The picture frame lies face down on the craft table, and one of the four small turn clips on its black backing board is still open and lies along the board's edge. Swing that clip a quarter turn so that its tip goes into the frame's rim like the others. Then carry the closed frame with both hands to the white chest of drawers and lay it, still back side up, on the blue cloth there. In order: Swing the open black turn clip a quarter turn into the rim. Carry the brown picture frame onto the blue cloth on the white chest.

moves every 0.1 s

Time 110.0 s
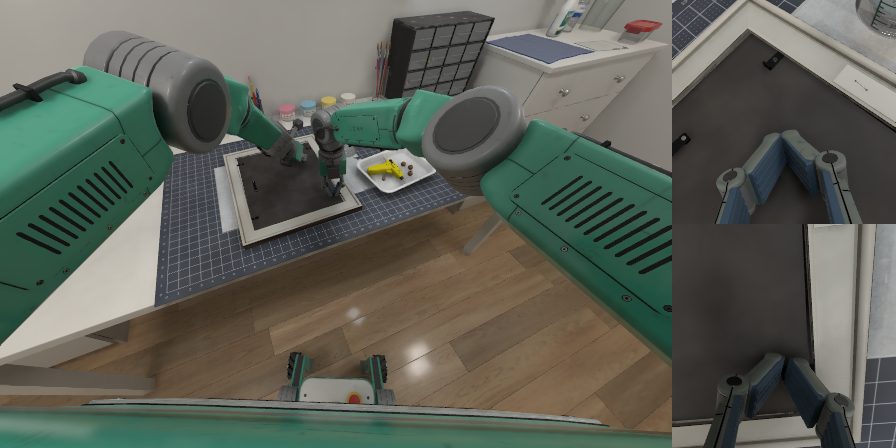C553 R497623375501600499600499508004e542541310 L467623415515575564597501475000e452529315

hold
hold
hold
hold
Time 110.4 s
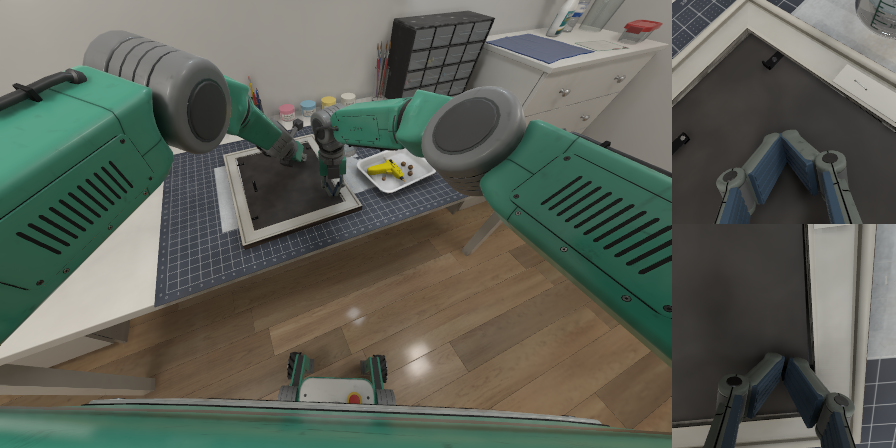C553 R497623375501600499600499509004e542541310 L467623415515576564597501475000e452529315

R497509502501500500500
R498507501501495500500 L500507496
R499504500501489501510 L499504497
R500501499500485501500 L499501498
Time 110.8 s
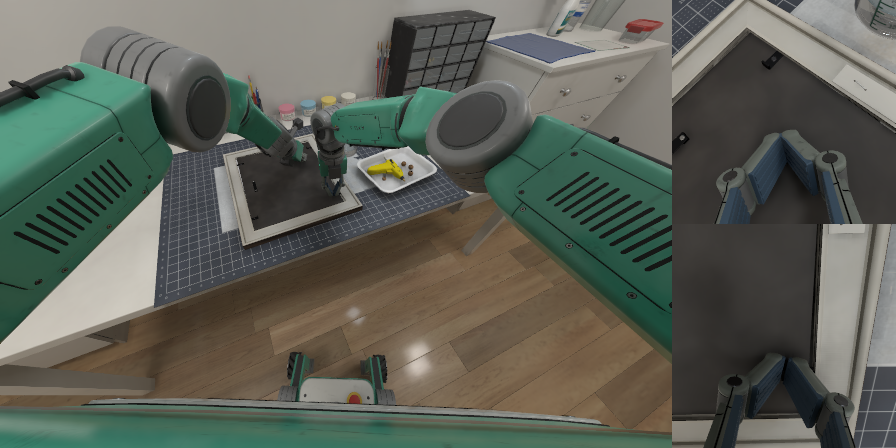C553 R497623374501600500598499520003e543540310 L468623414516576563597501475000e453528314

R501499498500485501500 L498498498
R501498498501491500500 L498498498
R501498498 L498498498
R501497498 L499497498
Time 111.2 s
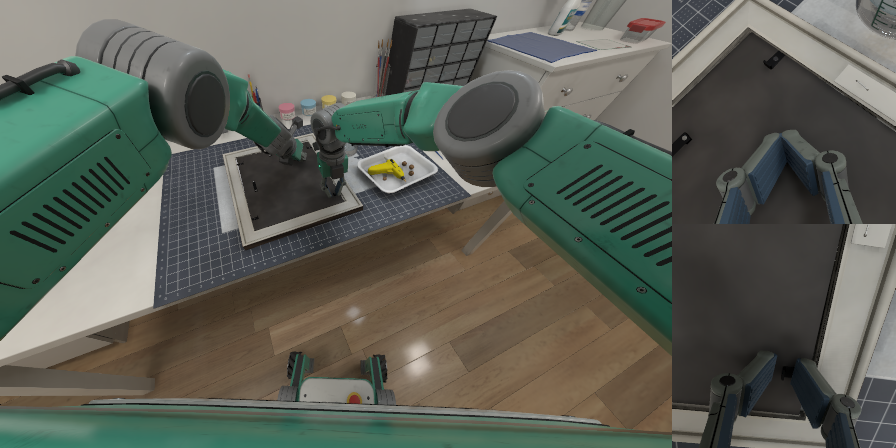C553 R498623373501600500595499531016e545538309 L468622414516577562597500474000e453527313

R501495498 L500495498
R501491498 L500490498
R501485497 L500485497
R501476498e499487499 L500476497
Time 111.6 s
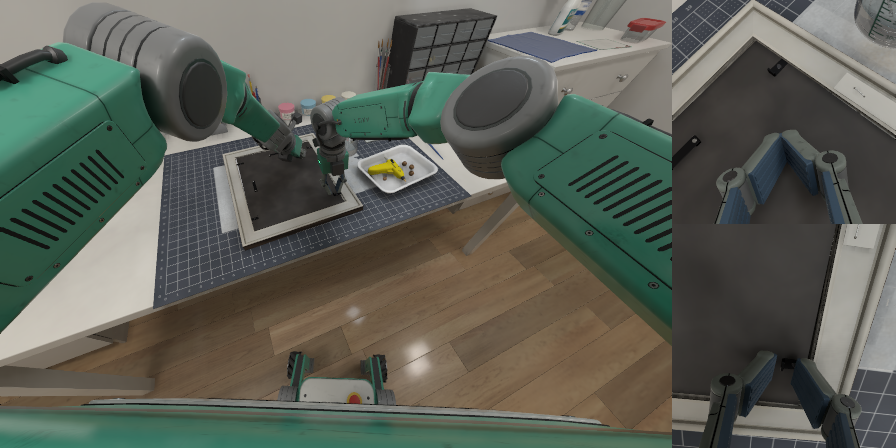C553 R498619373501600500595499531016e547535309 L468618413516577562597500474000e454524312

R501471498e500484499 L501472497
R501479498e500492499 L500479498
Re498503500
hold
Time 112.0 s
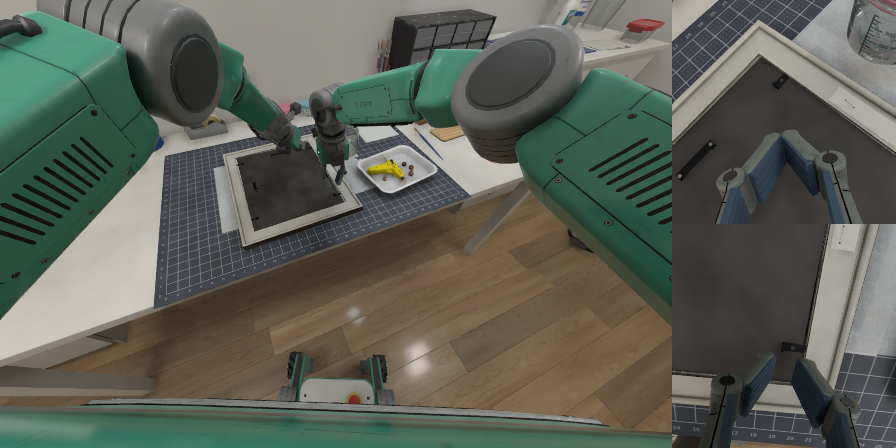C553 R498613373501600500595499531016e547529309 L468612414516577562597500474000e455519311

L499499499
R501498499 L498497497501499500500
R500496504503500502500 L491496490501496500500
R499495511507499503540 L482495483500493500540
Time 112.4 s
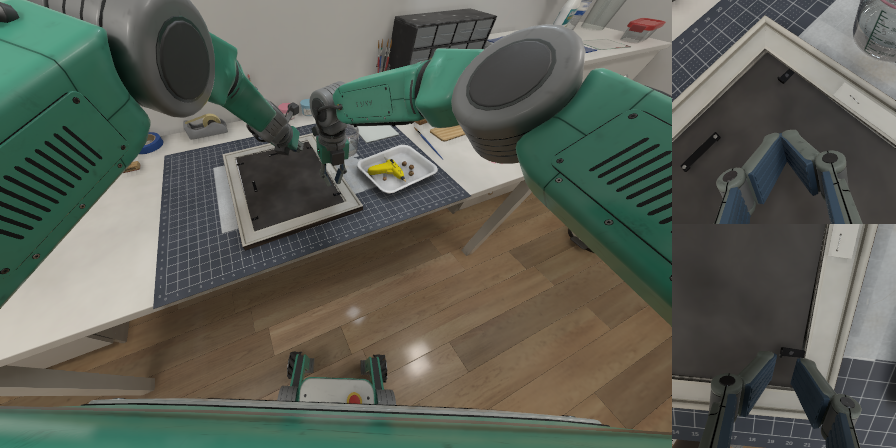C553 R497612374499600503595500531016e547529309 L465611411514576563598500478000e454517311

R499493518511498504500 L471494475499488500540
R499493523514498505500 L464494468499485499540
R499495526515498506500 L462496464499484499540
R497497526515498506500 L461498464499484500530
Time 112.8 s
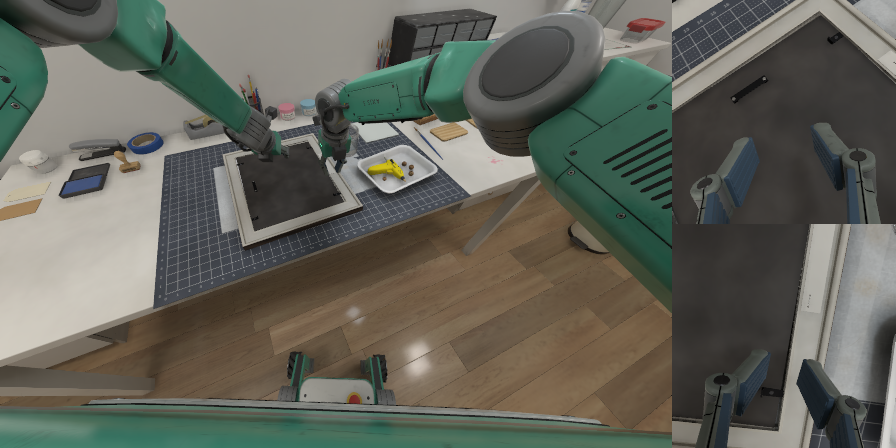C553 R496610385491597522594500534036e550527310 L451609399501577564600499499047e437504311

R498499526515498506500 L462501463499484500500
R499500526516498507500 L462502464499484500500
R499502526516497507500 L462504465499483500500e481492496
R499503525515497506500 L464505466499484500500
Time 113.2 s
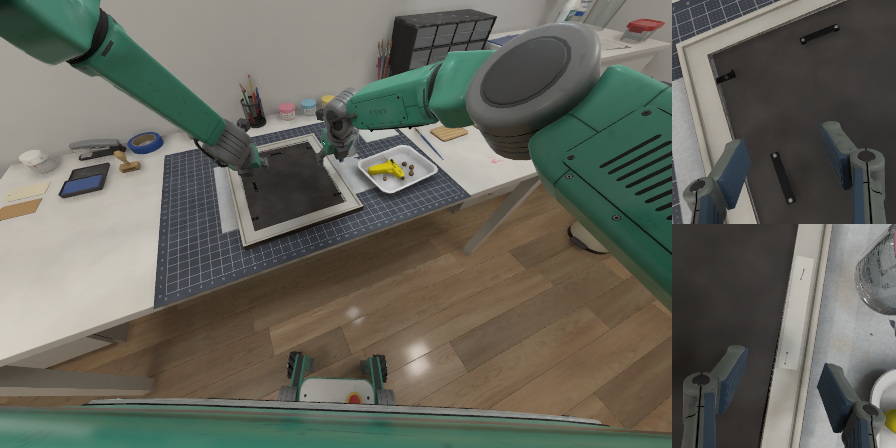C553 R495611397482589543592501538056e552529310 L435611384486578562597499523056e423498308

R499504522513498505500 L468505470499486501500
R499504518512499505500 L472506475499487501500
R499504513509499504500 L479505480499490500500
R500502509507499503500 L485504486499493500500
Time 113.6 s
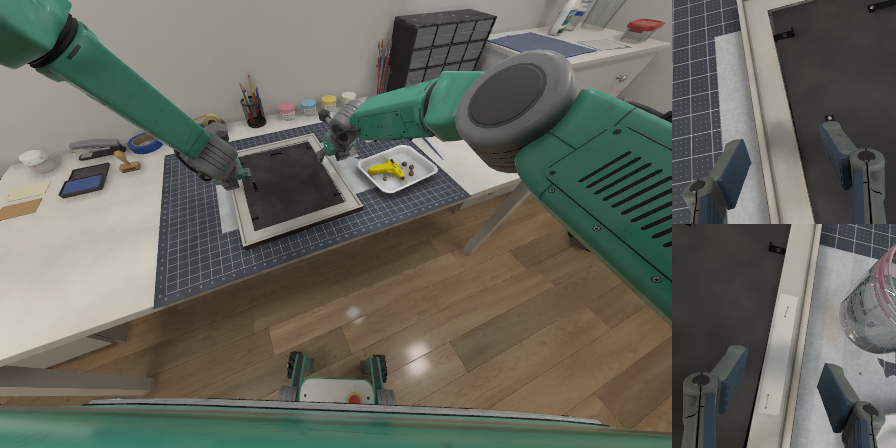C553 R495613404476581554592501540056e552534311 L425613376477578558593499538056e416496307

L492501492
R501499499
hold
hold
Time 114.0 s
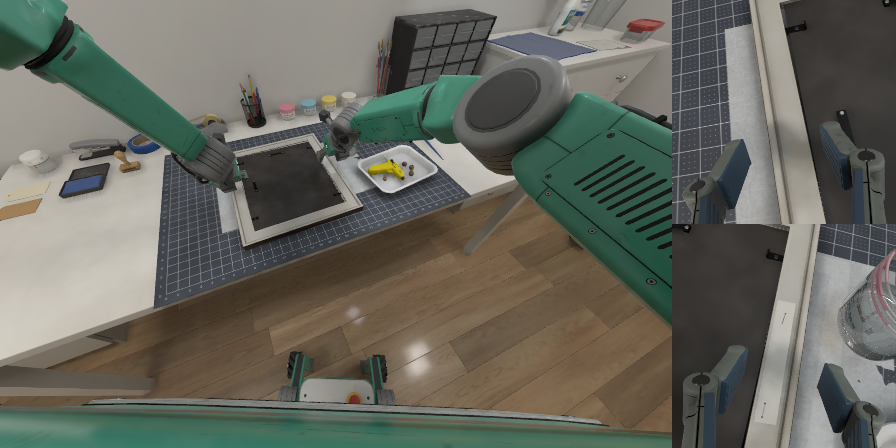C553 R494614406475579556592501540056e552535311 L423614374475578557592500540056e415496307

hold
hold
R502498497 L501499500
L502499500
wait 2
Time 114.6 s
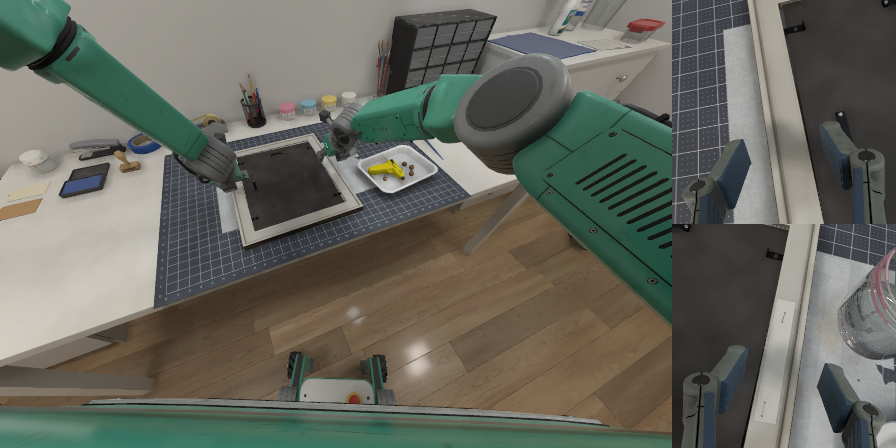C553 R495614406475579556592501540056e552534311 L423614374475578557592500540056e415497307

hold
R499505502 L499505502
R498512505 L497512505
R498517503 L497517505
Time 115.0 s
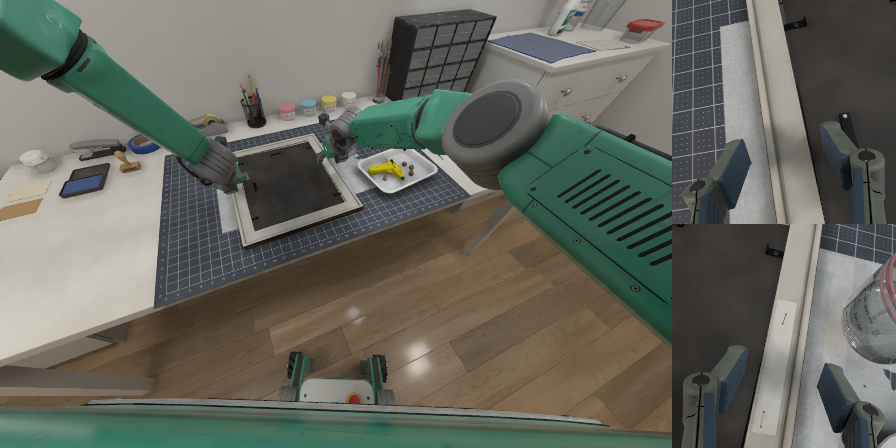C553 R494618408475579556592501540056e550540310 L422618376475578557592500540056e415500308

R500515501501499499500 L499515502
R501511498 L501510499
R502506497501500500500 L501506498e506510505
L501502499e506506503
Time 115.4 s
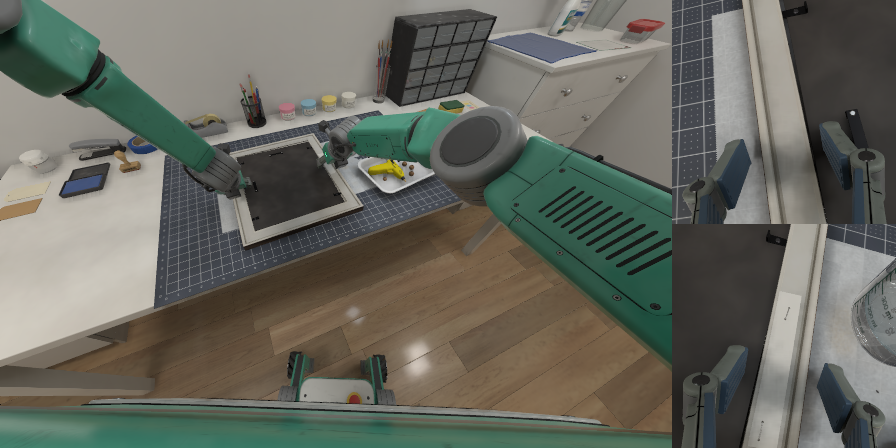C553 R494622408475578557591500541056e548547309 L422622376475578557592500540056e415504311

R502501497 L501501499e504505502
Le502505502
R501500497500500500460 L501501499499500501460
R501500497500500500460 L500501499499499501460
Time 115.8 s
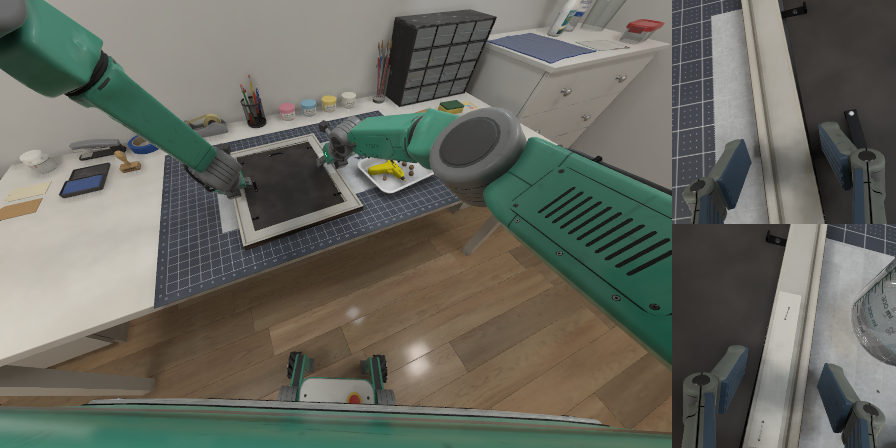C553 R494622408474578557591500541056e548547310 L422622377475578557592500540055e416505311

R502500498500500499460 L500501499500500500460
L499501498500500500460
R502501498500500499460 L500502499499500501462
R500501497500500500490
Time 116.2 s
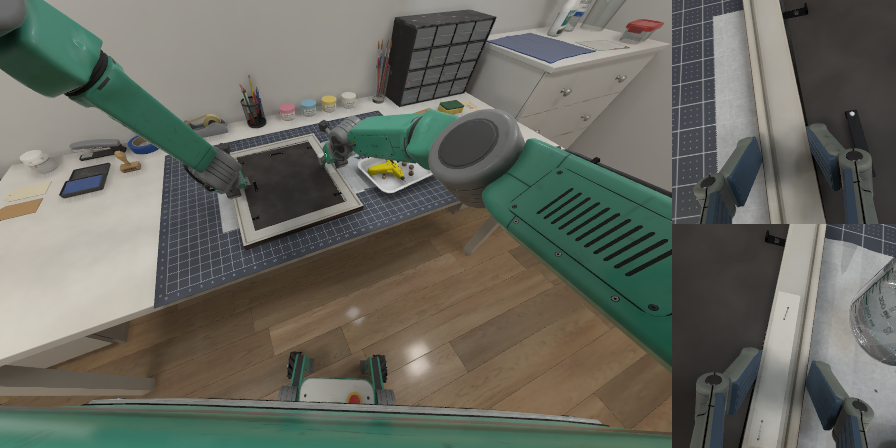C553 R494622409475578557591500541038e548548310 L422622377475578557591499541038e416504311

R500501497500500500490
R500501497500500500490
hold
hold
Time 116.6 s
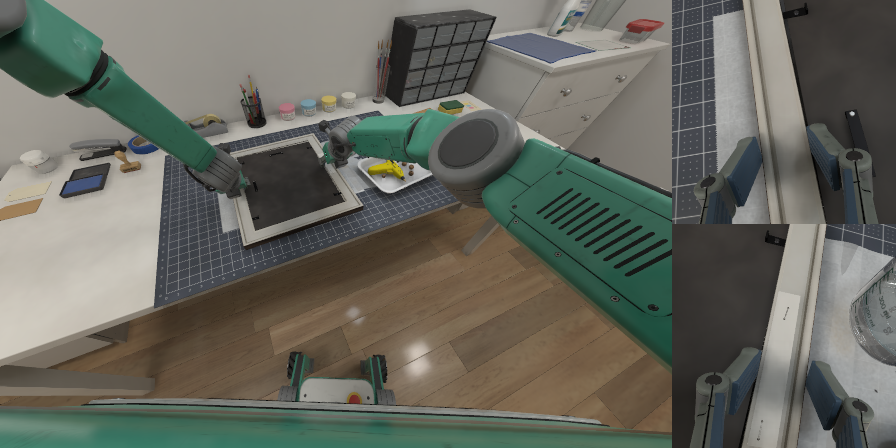C553 R494622409475578557591500541038e547548310 L422622377475578557591499541038e416505311

hold
hold
hold
hold
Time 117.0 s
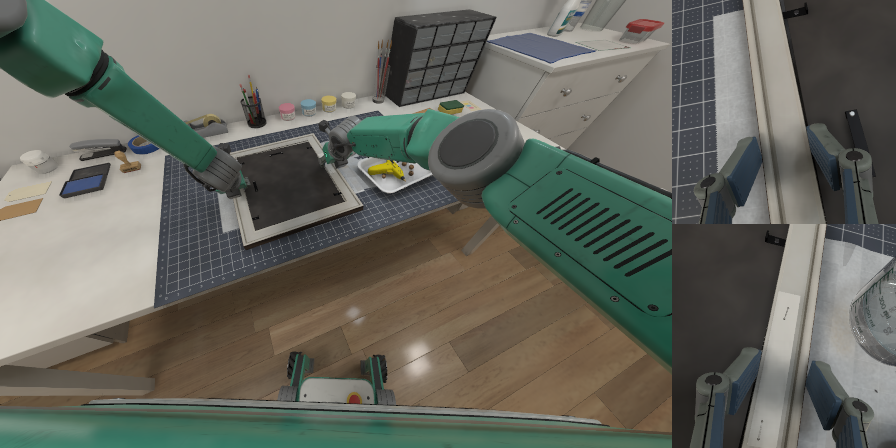C553 R494622409475578557591500541038e547548310 L422622377475578557591500541038e416505311

hold
hold
hold
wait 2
Re501510499
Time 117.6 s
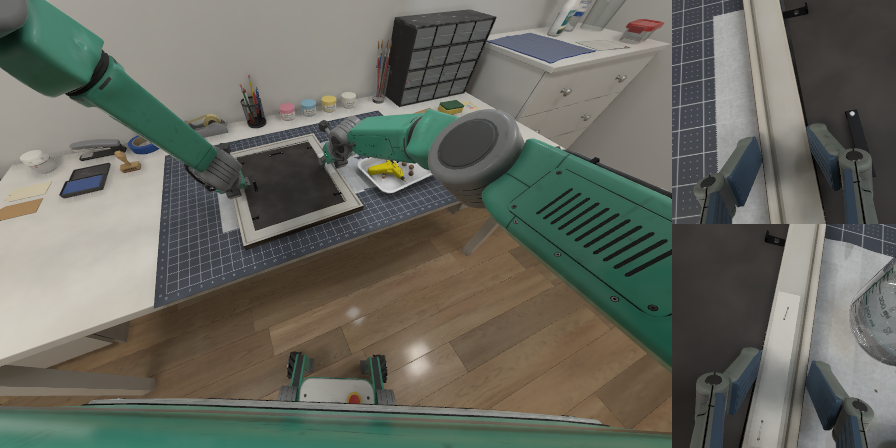C553 R494622409475578557591500540038e547548310 L422622377475578557591500541038e416505311

hold
R500500497e503511499 L500500499
R500495497e505505500 L500495499
R501487496e507496503 L500488499
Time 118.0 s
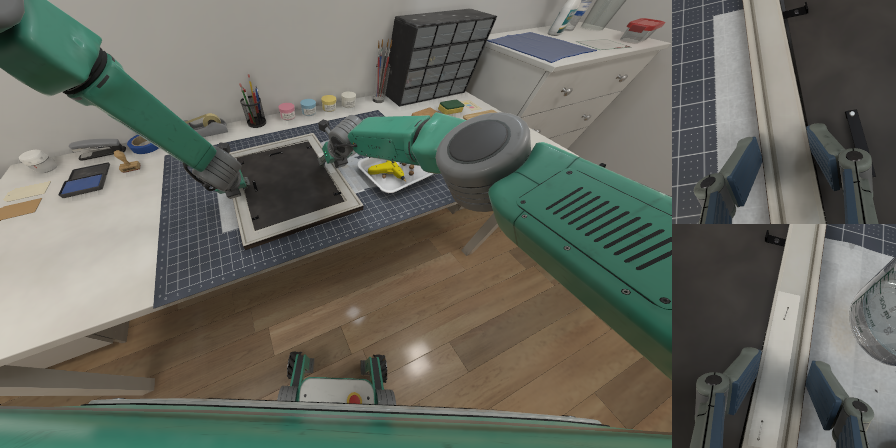C553 R494622408475579557591500540038e550549309 L422622376475578557591500541038e416504310

R501475496e508485504 L500476499
R502463495501500500500 L501464498501501500500
R504453492501501500500 L502456498501502500500
R507449490500503500500 L504450499501503500500
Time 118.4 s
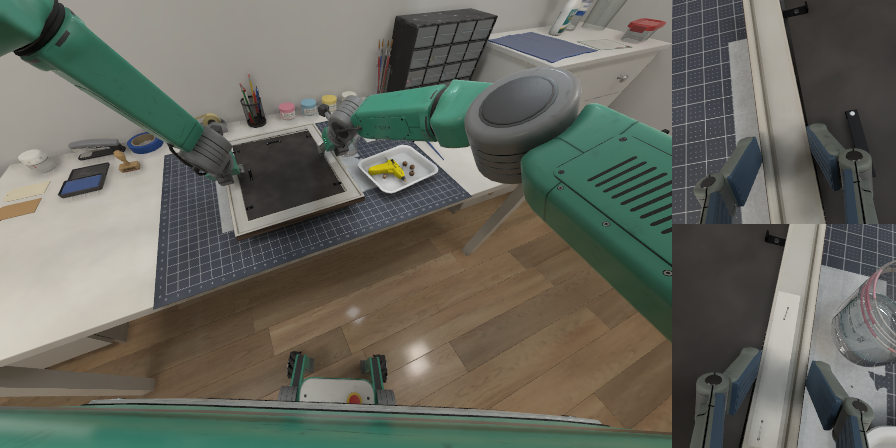C553 R494610407476579557592500539038e556538311 L422610376476579557592500539038e417494305

R511450486500505500500 L506450500501505500500
R515455481500507500500 L509455500501507501500
R522463474500509500500 L514464499501509500500e510480486
R527471469500510500500 L519472497500510500500e510485489
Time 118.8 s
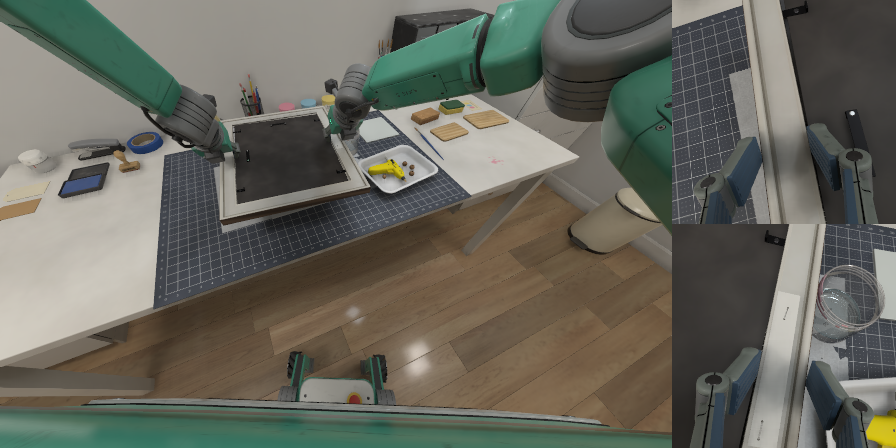C553 R502592398483578560596500528038e564516310 L426592377483579559596500528038e419480297

R531479465500510500500e514456488 L524480494500511500500e507491493
R533485464500510500500 L527486492501510500500e506495496
R533490464499509499500 L529491490501510500500
R533492464499509500500 L529492490501510501500
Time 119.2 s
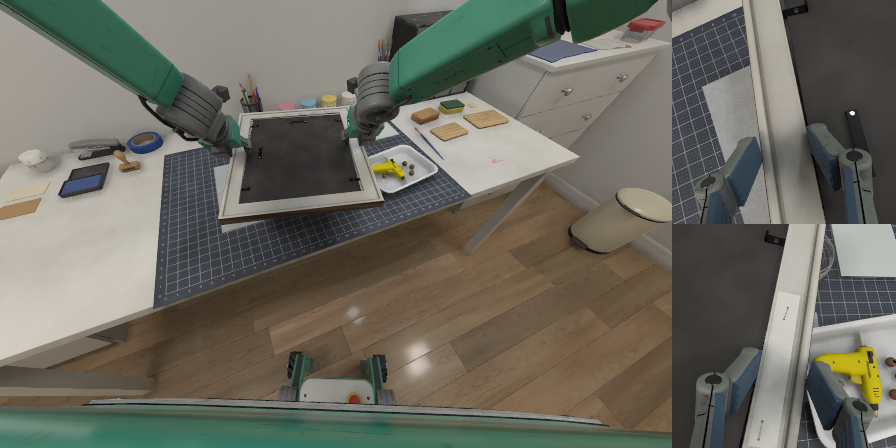C553 R515587384492578562599500513038e570497303 L437587374492578562599500513038e420476294

R534494463499509500500 L531494489500509501500
R533495464500508500500 L531496489500509500500
R529496468500507500500 L528497489500508500500
R524497473500506500500 L523497490500506500500
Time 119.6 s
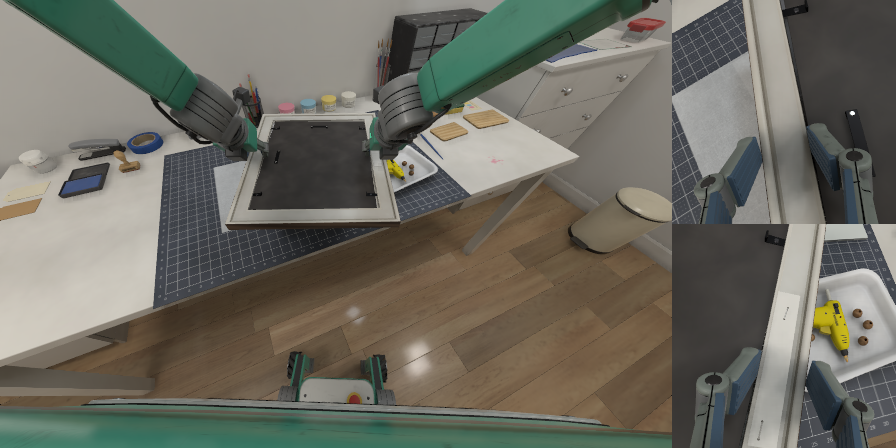C553 R527586371499578563600500501038e577487298 L449586370500578562600500501038e422475293

R518497480499504500500 L518497492500504501500
R513497486499503500500 L513497494500503501500
R507497491
L502497497
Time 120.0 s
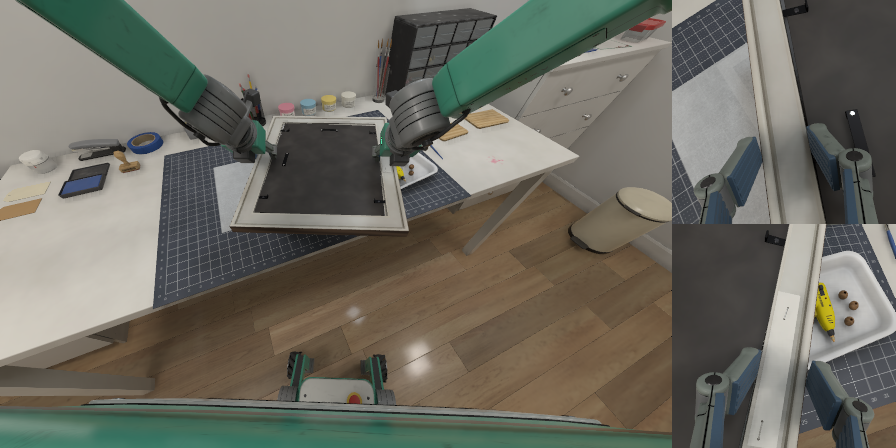C553 R532586366502579562600500497038e581485296 L453586369502579562600500497038e424475293

L499497498501500500500
hold
hold
hold
hold
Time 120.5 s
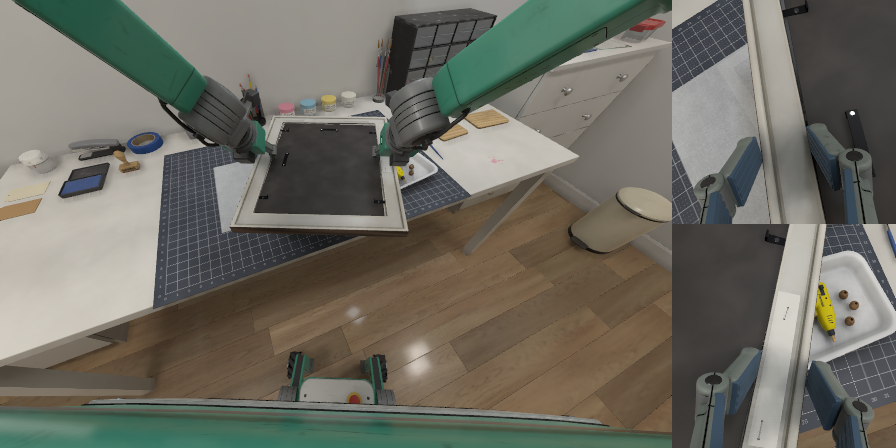C553 R532586366502579562600500497038e581485296 L453586369502578562600500497038e423475293

R501495498 L500495498
R501490498e499495502 L500490498e508493501
R501483498e499488502 L500483498e507486502
R501477498e499482502 L500476498e505481501
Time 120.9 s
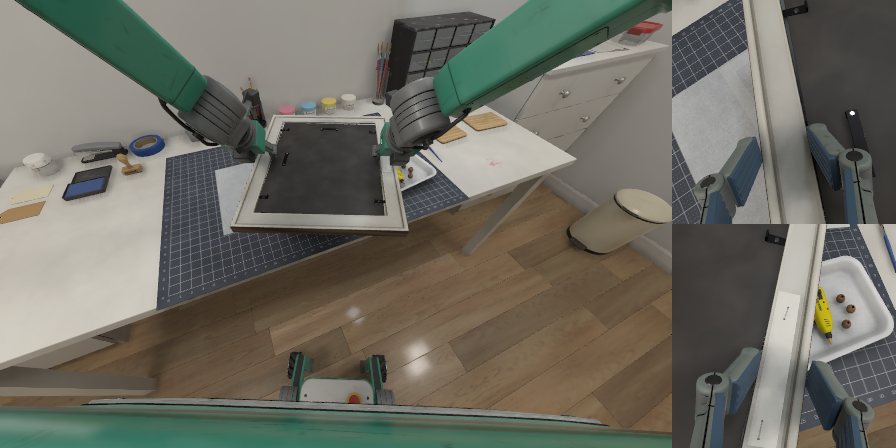C553 R532586366501579562600501497038e581486296 L453586369502578562600500497038e424476293

R500473497e499479500 L500473497e506478499
R500470498e499477499 L500471497e506476498
R500472498e499478500 L500472497e505477499
R501475498e499480501 L500475498e505480501
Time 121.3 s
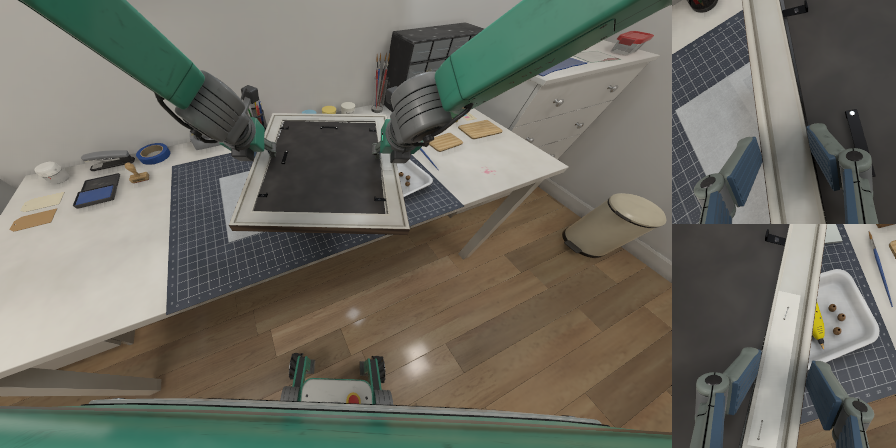C553 R532585366501579562600500497038e581485295 L453585369502578562600499497038e424475292

R501477498e499481502 L500477498500500501500e505481502
R501477498500500499500e499481502 L500477498e504481502
R500476498e499481502 L500476498e504481502
R500475497e498481501 L500475498e505480501
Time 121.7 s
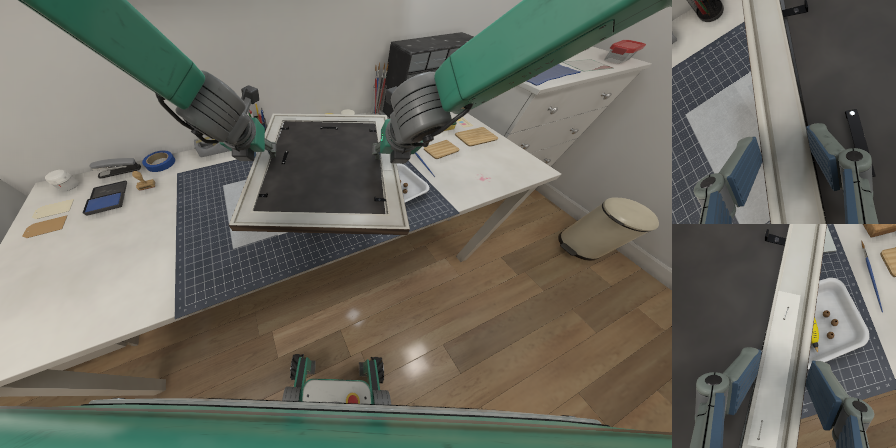C553 R532585366502579562600500497038e581484295 L453585369502579562600499497038e424474292

R500476497501500499500e498481501 L500476498e506481501
R501478497e498482502 L500477497e506481502
R501477498e498481502 L500477497e506481502
R501477498e498481502 L500477498e505481502
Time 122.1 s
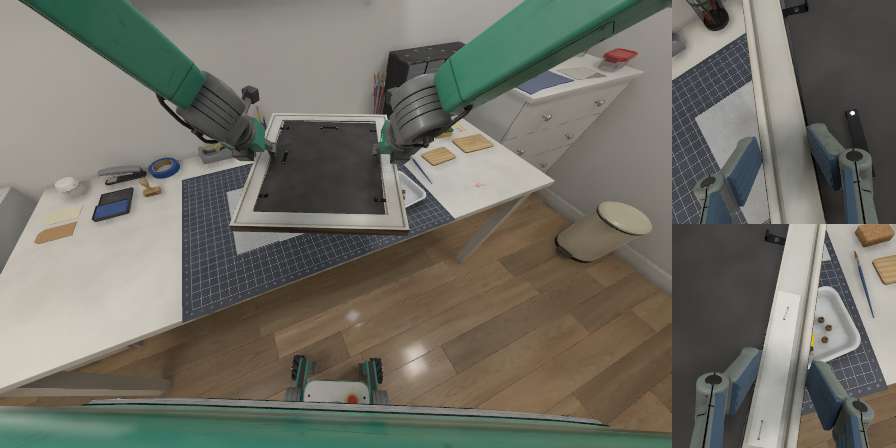C553 R532585366502578562600500497038e581485295 L453585369502578562600500497038e424475292

R500480498e498483503 L500480498e503484504
R500487497e498489504 L500487497e502489506
Re498497504 Le503498505
L500497498500500501500
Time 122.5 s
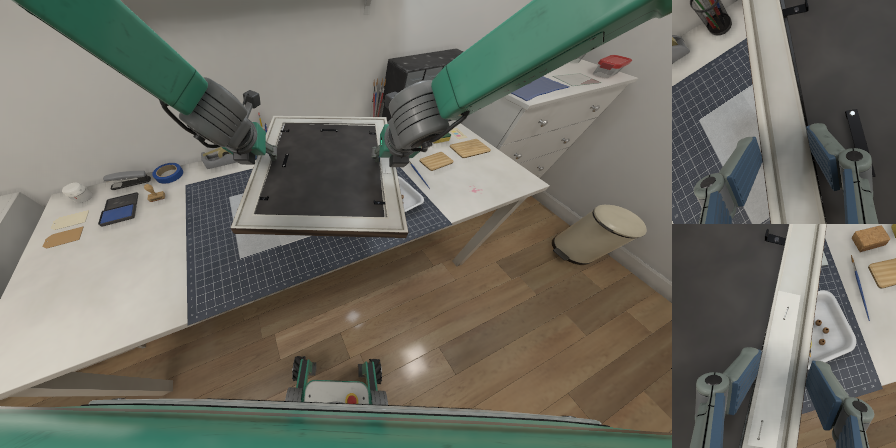C553 R532587366502578562600500497038e581486296 L453587369502578562600500497038e423475293

hold
hold
hold
R501496497500499499500
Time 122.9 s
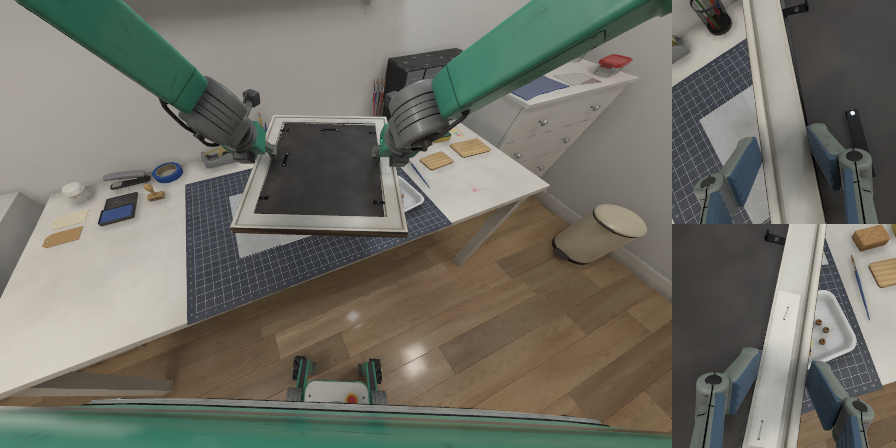C553 R532587366502578562600500497038e581485296 L453587369502579562600500497038e424475293

hold
B501497501
B502492502
B503487503
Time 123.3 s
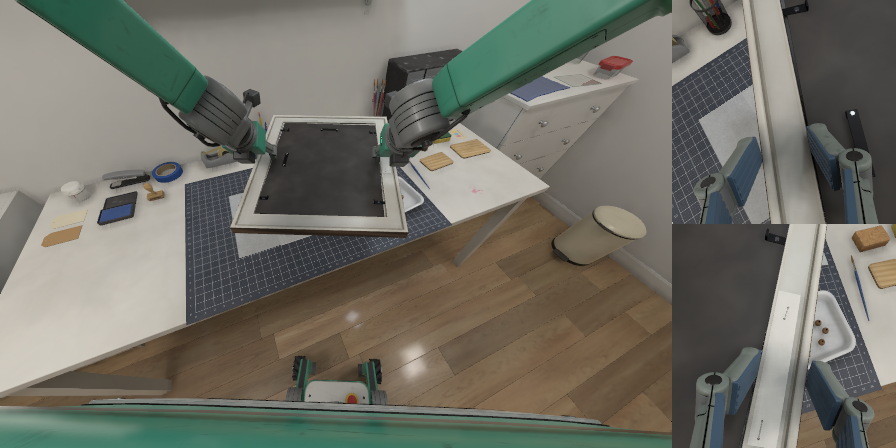C553 R532586366502579562600500497038e582485296 L454587369502579562600500497038e425475293

R504497498 B505483504
B507478506
B508473507
B508469508
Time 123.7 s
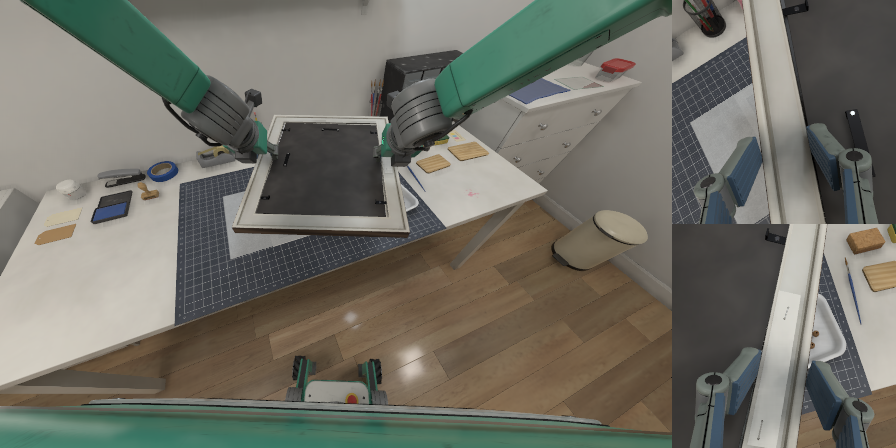C553 R533587366502579562600500497038e582485295 L455587369502579562600500497038e425475292

B510465509
B511461510
B513457511
B514454511
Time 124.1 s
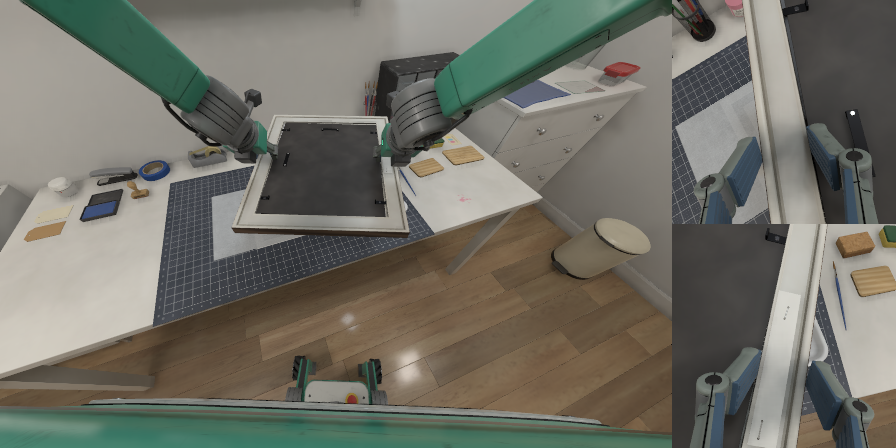C553 R533586366502579562600500497038e583485296 L454587369502578562600500497038e426475293

B515450512
B515446514
B516443515
B518441515
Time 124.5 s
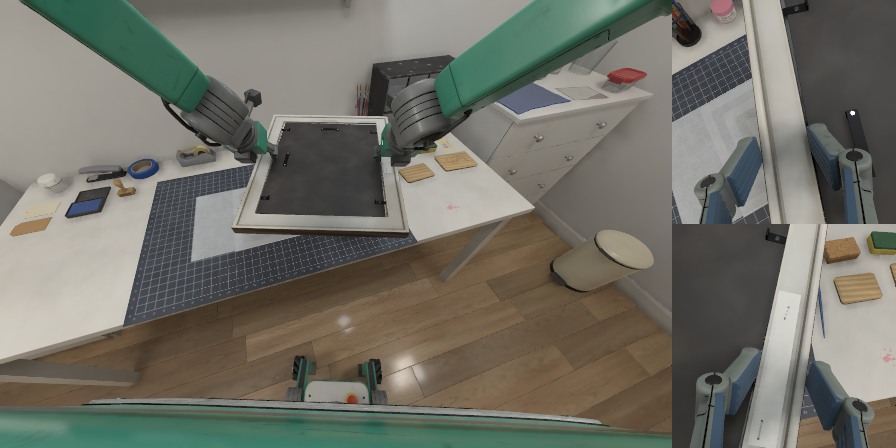C553 R533586366502579562600500497038e583485296 L454587369502578562600500497038e426475293

B519438516
B519435516
B519433517
B520431517
